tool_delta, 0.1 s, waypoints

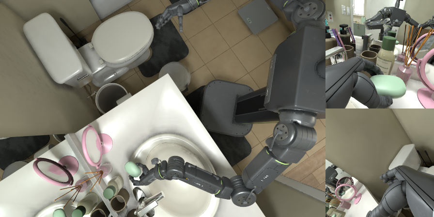R 30 733 397, -28 18 -94, -92 24 32, 81, tips 13 -10 103, 18 89 104, 3 90 105, -11 90 102, -24 88 86. L -116 877 -185, -70 65 29, 42 4 91, 45, tips 13 -12 104, 20 -68 105, 5 -70 105, -8 -34 49, -18 -35 44. Camera 1847, 1 99 10, 100 -1 0

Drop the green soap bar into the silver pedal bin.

R499500500 L507504496500501500485t502482497i499511499m500507499r500499500l500500500
